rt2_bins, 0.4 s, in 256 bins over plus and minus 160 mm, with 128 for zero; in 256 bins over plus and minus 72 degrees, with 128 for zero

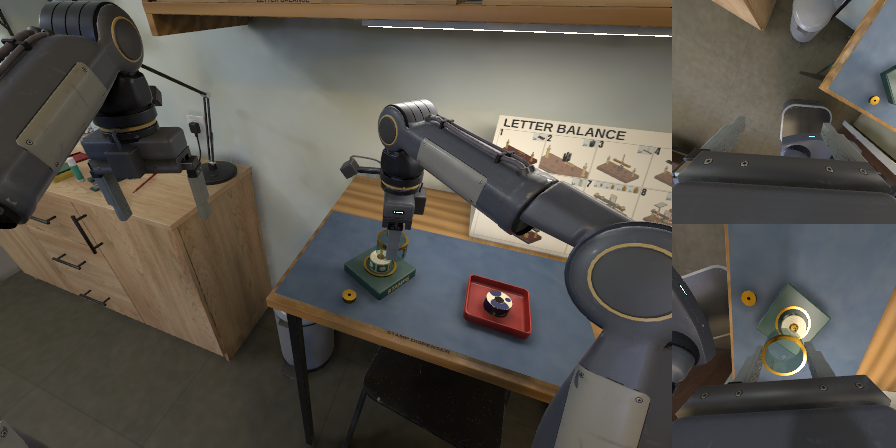R 508 -121 119, 0 0 -100, 98 -19 0, 57. L 453 248 235, 0 0 -100, 0 -100 0, 110. Base. Camera 60 -2 498, 80 -2 -60, -3 -100 0

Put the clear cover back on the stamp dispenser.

0 141 136 128 128 128 128 134 128 128 128 128 128 128 0 128 128 128
